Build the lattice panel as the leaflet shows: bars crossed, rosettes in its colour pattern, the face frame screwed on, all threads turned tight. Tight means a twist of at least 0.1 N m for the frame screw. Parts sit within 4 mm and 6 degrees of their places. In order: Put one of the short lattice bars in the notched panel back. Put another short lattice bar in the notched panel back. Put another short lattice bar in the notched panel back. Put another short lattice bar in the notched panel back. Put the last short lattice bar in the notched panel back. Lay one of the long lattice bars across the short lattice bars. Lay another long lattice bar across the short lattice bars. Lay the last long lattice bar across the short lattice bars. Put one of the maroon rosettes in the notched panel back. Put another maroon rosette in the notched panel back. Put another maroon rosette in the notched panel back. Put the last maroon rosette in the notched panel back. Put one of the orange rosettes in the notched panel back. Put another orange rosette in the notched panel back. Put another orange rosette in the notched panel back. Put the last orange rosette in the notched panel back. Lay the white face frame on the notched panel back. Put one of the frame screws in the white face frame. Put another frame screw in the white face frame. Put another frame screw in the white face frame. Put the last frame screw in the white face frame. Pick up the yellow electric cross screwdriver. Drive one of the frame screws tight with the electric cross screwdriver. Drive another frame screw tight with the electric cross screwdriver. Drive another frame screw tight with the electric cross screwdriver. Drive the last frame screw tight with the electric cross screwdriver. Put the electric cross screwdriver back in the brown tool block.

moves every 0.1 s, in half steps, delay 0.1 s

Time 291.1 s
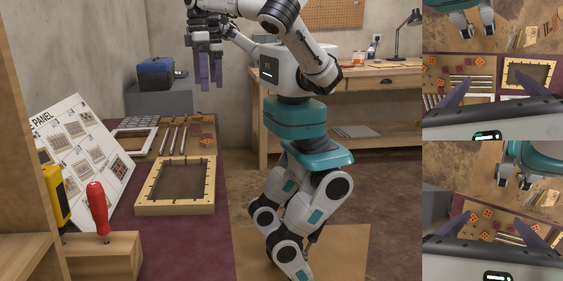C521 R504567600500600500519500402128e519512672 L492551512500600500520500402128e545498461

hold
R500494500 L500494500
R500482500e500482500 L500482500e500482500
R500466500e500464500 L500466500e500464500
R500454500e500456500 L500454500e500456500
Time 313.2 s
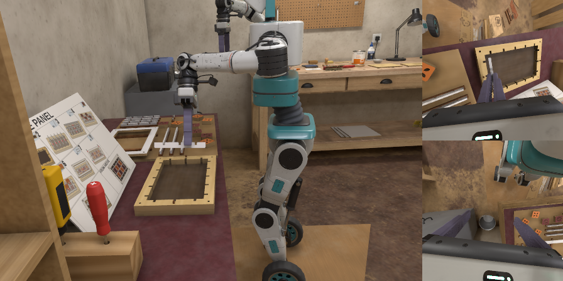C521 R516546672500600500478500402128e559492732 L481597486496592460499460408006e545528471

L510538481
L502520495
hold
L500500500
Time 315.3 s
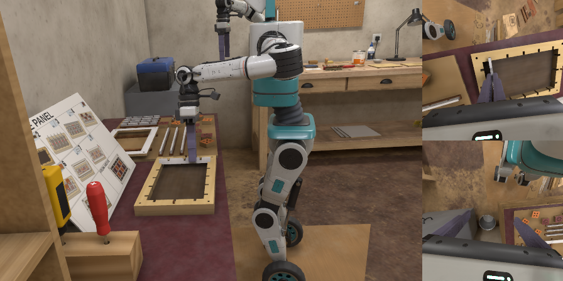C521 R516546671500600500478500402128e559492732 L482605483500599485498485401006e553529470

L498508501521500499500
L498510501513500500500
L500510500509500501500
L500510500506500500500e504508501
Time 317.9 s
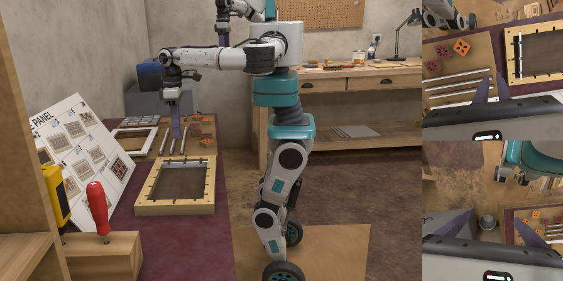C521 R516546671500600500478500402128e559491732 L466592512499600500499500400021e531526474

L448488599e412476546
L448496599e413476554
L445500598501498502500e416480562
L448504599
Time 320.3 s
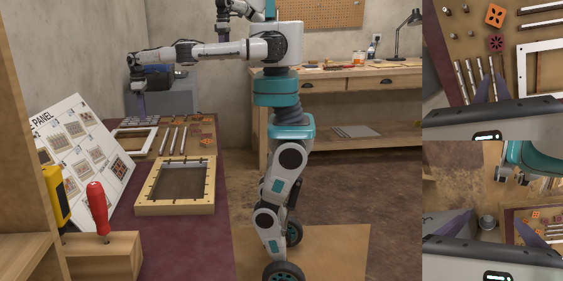C521 R516546672500600500478500402128e559491732 L417603602500600500504500400021e478528557

L500532500
L500518500
hold
hold
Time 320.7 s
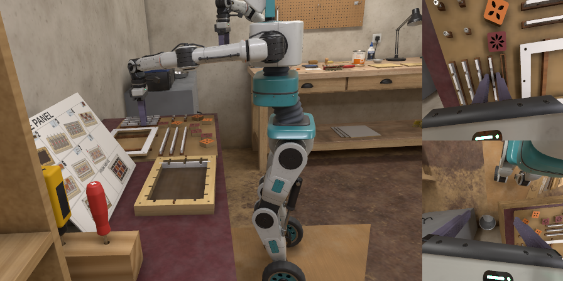C521 R516546672500600500478500402128e559491732 L417609602500600500504500400021e478532558

L500500500500500500480
hold
hold
hold
L500498500
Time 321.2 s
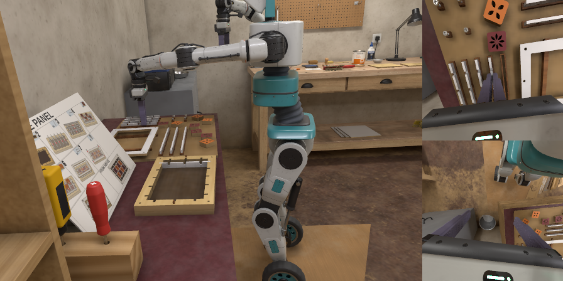C521 R516546672500600500478500402128e559491732 L417609602500600500503500400006e478532558

L500488500
L499476498
L505468490
Re499500498 L511466477e494470460
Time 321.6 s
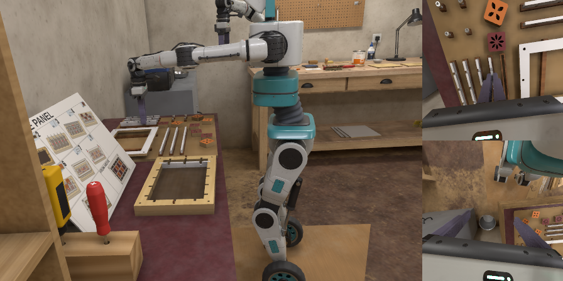C521 R516546672500600500478500402128e559491732 L417606602500600500504500400006e478530558

L523460452497500499500
L535456426496500499500
L544456408496502499500
L548460402493502498500
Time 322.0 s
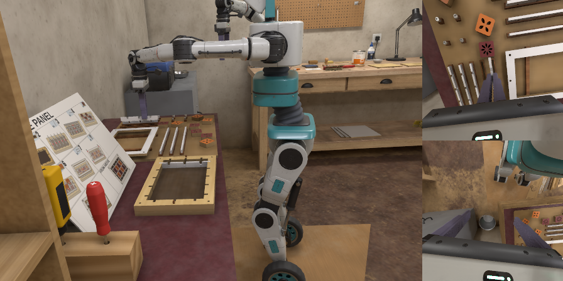C521 R516546672500600500478500402128e559491732 L422598592499600498503498400006e477523542

L548466401490500497500
L547472399489500498500e531472413
L548480396489502500500
L550488395489502500500
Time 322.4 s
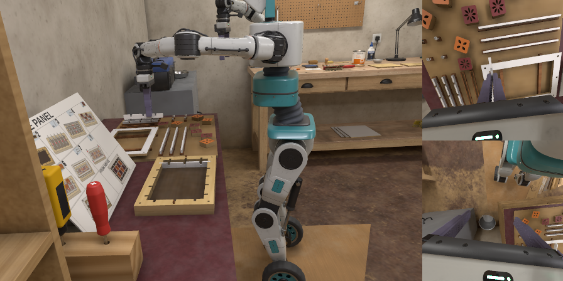C521 R516546672500600500478500402128e559492732 L432590571499600493502493400006e483517520

L549496394489500500500
L548500394489500498500
L548504394487502498500
L550506395487502500500
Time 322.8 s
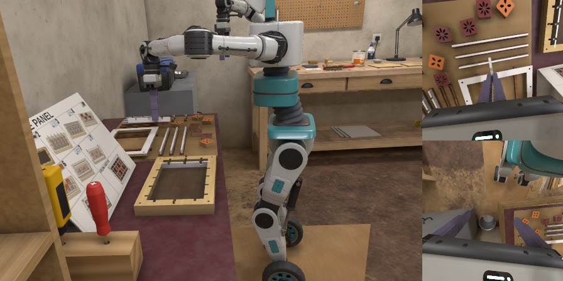C521 R516546671500600500478500402128e559492732 L443589548498599485502486401006e493516501

L550506395487500500500e562506436
L548504396487500500500e564508441
L546500397487502500500e569516444
L548498396487502500500e573518449
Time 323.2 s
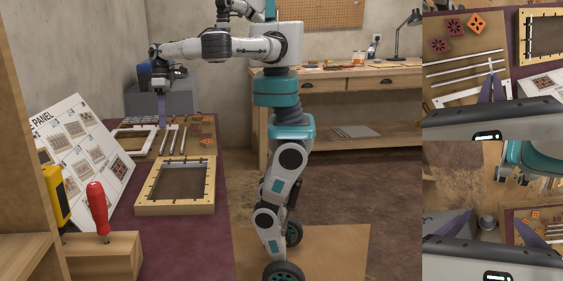C521 R516546672500600500478500402128e559491732 L455590523497597476501476403006e511519484

L551496397489500500500
L551494397489500500500
L549494398487502500500
L549496398489502500500
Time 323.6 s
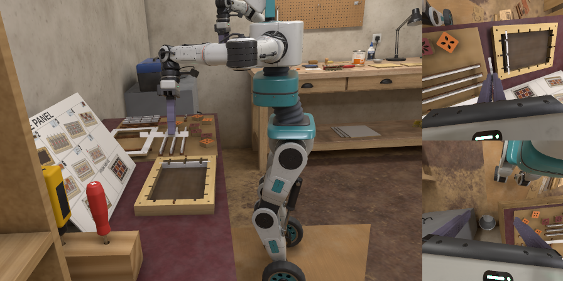C521 R516546672500600500478500402128e559491732 L465589503497595469500469405006e525523476

L549504398489500500500
L548516401490500501500
L543538411492500501500e580530491
L536556428494500500500e564526496
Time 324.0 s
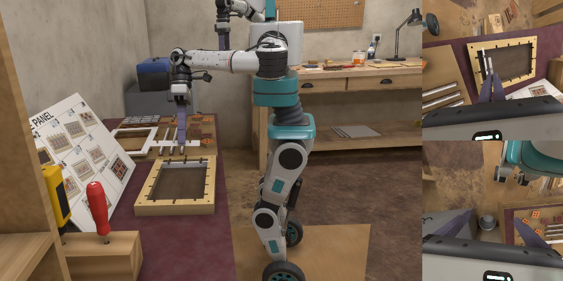C521 R516546671500600500478500402128e559491732 L476590481496592462499462407006e545530471

L522554454
L509542478
L502524495
hold
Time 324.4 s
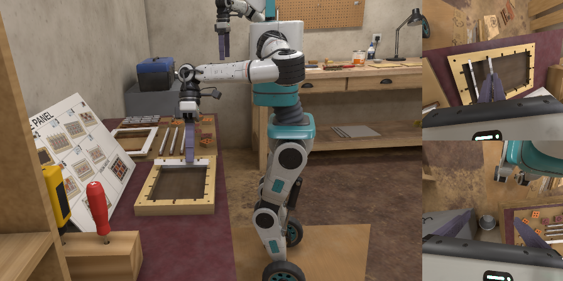C521 R516546671500600500478500402128e559491732 L482601470496591460499460409006e554533470

hold
L500498500
L500500500
L500504500
L501510502
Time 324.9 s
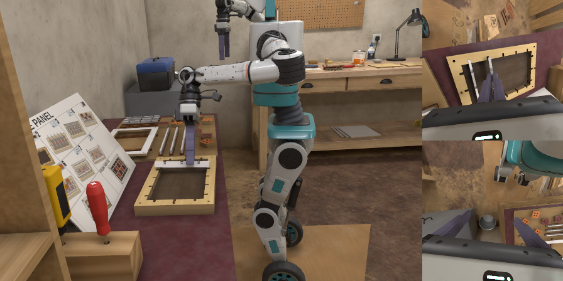C521 R516546672500600500478500402128e559491732 L482602470496591460499460409006e554533470

L501510504500498500500
L499506504500496500500
L501502504
L504502501
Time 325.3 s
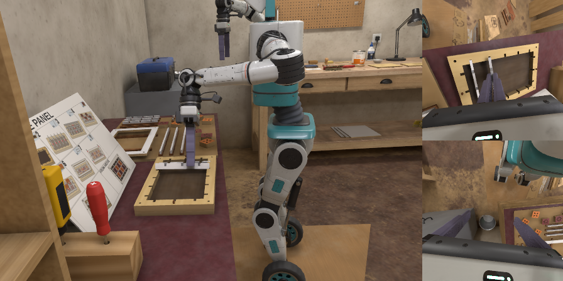C521 R516546672500600500478500402128e559491732 L482604471497591460501460409006e553532470

L504502501499500498500
L503502501501500496500
L501502502507502495500
L499502503516504497500
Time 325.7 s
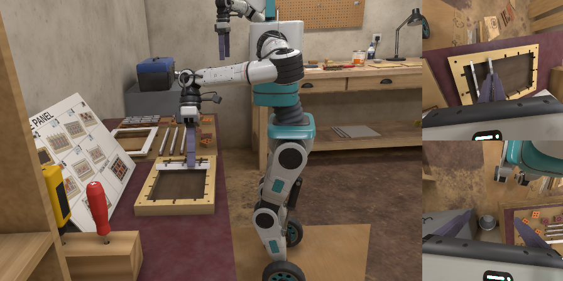C521 R516546671500600500478500402128e559491732 L482604471498591459500459409006e552532470

L498502501523502498500
L498504501529500498500
L498506501531500498500
L498506501527500499500
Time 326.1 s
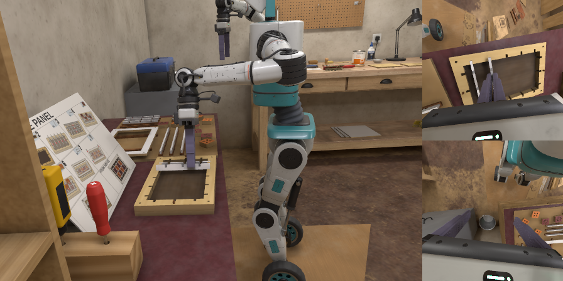C521 R516546671500600500478500402128e559491732 L482605471500597474498474403006e555533470

L499506498525500500500
L500508500521500499500
L500510500513500500500e504508501
L500510500509500501500e498508501
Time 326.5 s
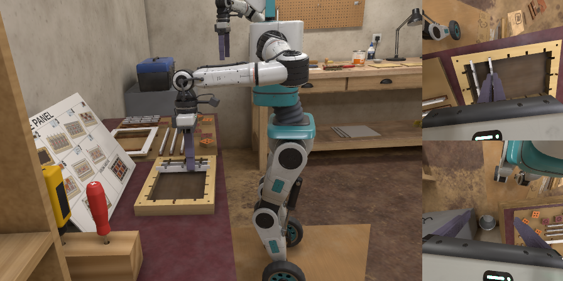C521 R516546672500600500478500402128e559491732 L482606470500600494498494400006e557534471

L500510500506500500500e498508501
L499510498506500500500e500500500
hold
hold
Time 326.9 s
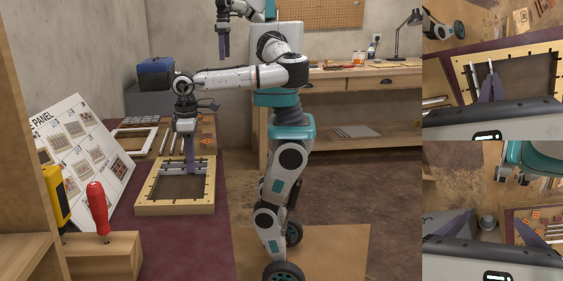C521 R516546672500600500478500402128e559492732 L482608470500600500498500400006e557535471

hold
L498502501500500500515
hold
hold
hold
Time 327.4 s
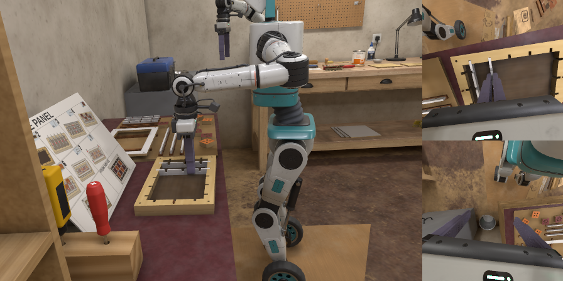C521 R516546672500600500478500402128e559491732 L482608470500600500498500400017e556535471

hold
hold
L502496499
L502482499
L498472505
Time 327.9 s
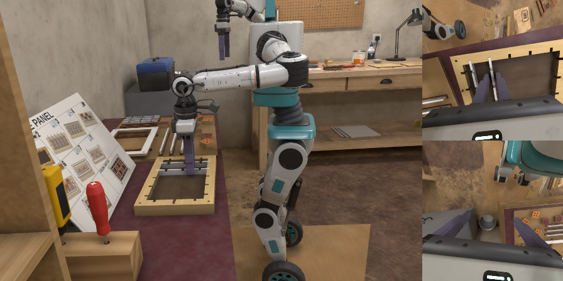C521 R516546672500600500478500402128e559491732 L482608470500600500498500400021e557535471

L491468518
L482468538
L470464566
L460462584501498502500
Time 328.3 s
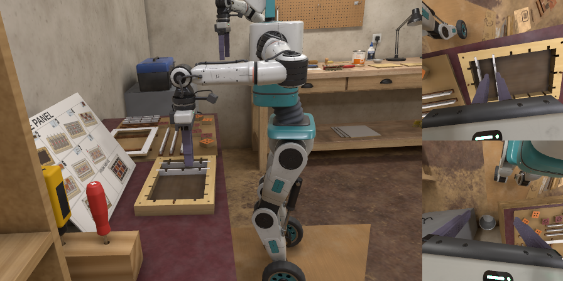C521 R516546671500600500478500402128e559491732 L480602474500600500498500400021e555534471

L459464593
L457468596501500504500
L455472596501500504500
L455476596
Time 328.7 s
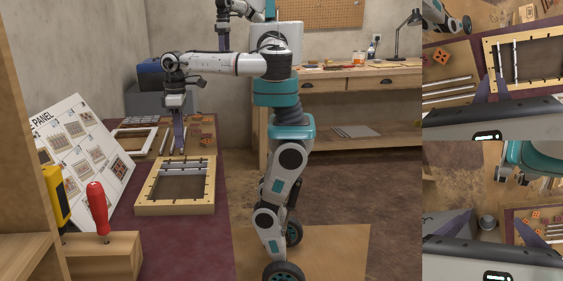C521 R516546672500600500478500402128e559491732 L471594494498600500499500400021e544530471

L456480598501498504500
L457486600
L457492602501500504500e425466533
L455496601501500504500
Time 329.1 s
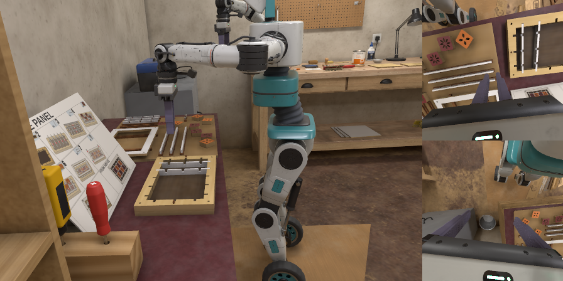C521 R516546671500600500478500402128e559491731 L461589515496600500500500400021e527524475

L454498599501498504500
L457504600501498504500
L455506601
L455504601501500504500
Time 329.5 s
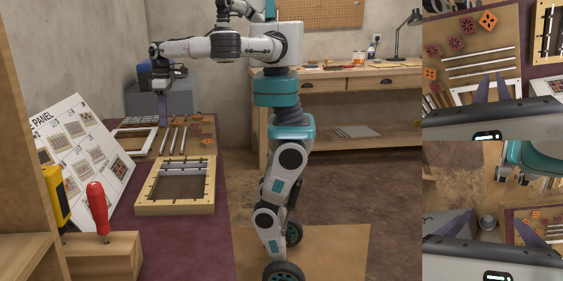C521 R516546671500600500478500402128e559491731 L450590540494600500501500400021e505516489

L455502601502498506500e434482570
L457498600e438480577
L456494598499500504500
L454494599499500504500
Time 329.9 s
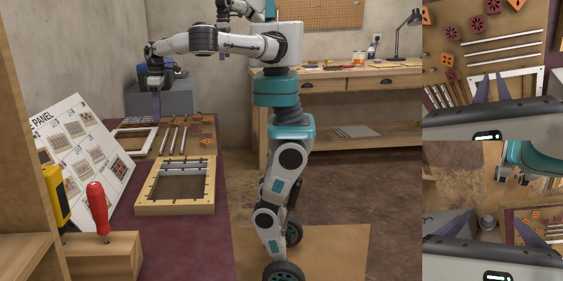C521 R516546671500600500478500402128e559491731 L441590559492600500502500400021e494513501

L455492601501498504500
L454490599501498504500
L454492599501500504500e466498597
L452498599502500506500e472502601
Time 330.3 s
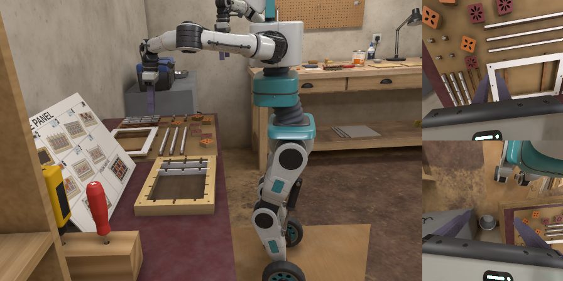C521 R516546671500600500478500402128e559492731 L431588580490599499503500400021e483512521

L454508599e478508607
L457522594499500504500e485522609
L463544581499500504500
L471558563
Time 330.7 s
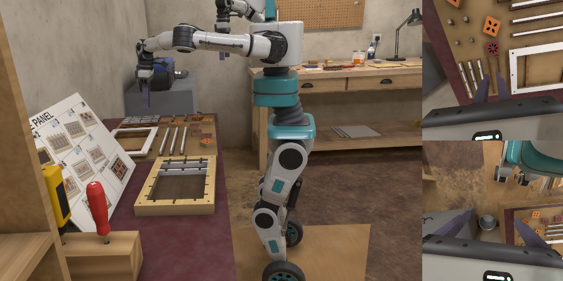C521 R516546672500600500478500402128e559491731 L421590602488599499503500400021e478515545

L480554534
L490538514
L496520501
hold
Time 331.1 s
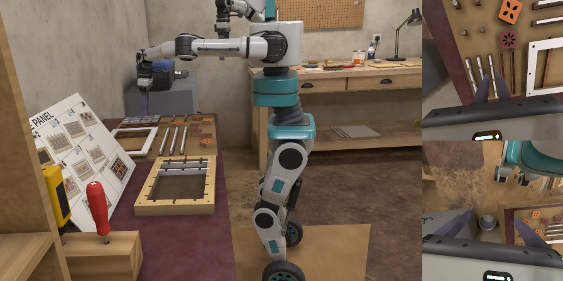C521 R516546672500600500478500402128e559491732 L417600611487599499503500400021e478523558

L499500498
hold
L500504500
L498516501
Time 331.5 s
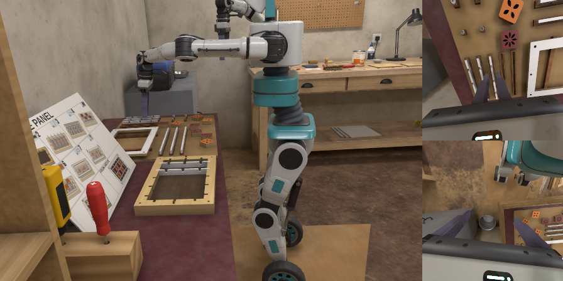C521 R516546672500600500478500402128e559491732 L417601611486599499503500400021e478523557

L497530499
L499534498
L500530500
L500516500
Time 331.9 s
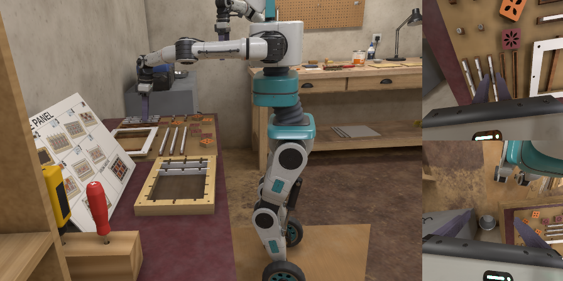C521 R516546672500600500478500402128e559491732 L417607611486599499503500400021e478526558

hold
hold
L500500500500498500480
hold
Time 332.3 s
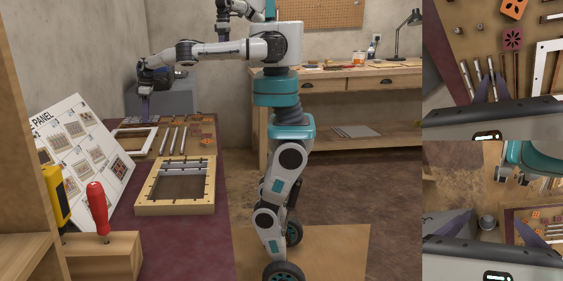C521 R516546672500600500478500402128e559491732 L417609611486599499503500400021e478527558

hold
hold
hold
hold
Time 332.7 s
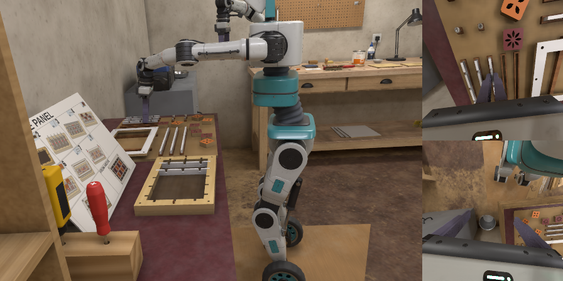C521 R516546672500600500478500402128e559491732 L417609611486599499504500400006e478527559

L500496500
L500486500
L501474497
L503466490
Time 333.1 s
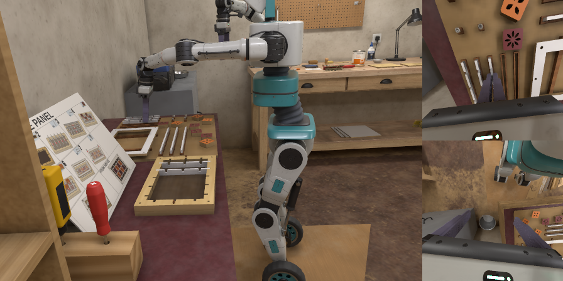C521 R516546672500600500478500402128e559491732 L417607611486599499504500400005e478527558

L508462476e499466462
L518454449502502499500
L527450427504502499500
L533450414506500498500
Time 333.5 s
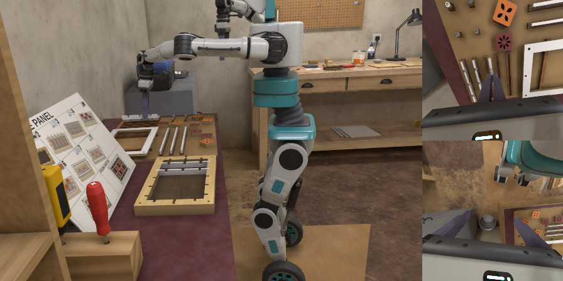C521 R516546672500600500478500402128e559492731 L419599605486599500503500400005e477520549

L536456409506500498500
L536460409506500500500e530472388
L537466406506500500500
L538476404506502500500
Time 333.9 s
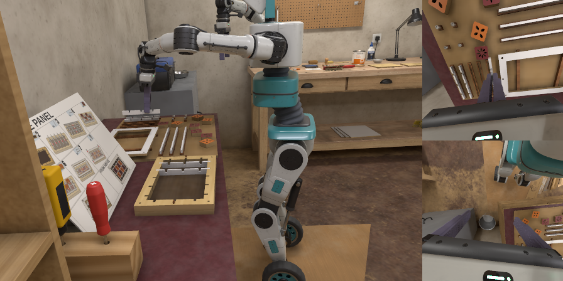C521 R516546672500600500478500402128e559491732 L428588584485599505503506400005e484512518

L538486402506502500500
L538492402508500499500
L539498401508500499500
L540502403508502499500e573516417
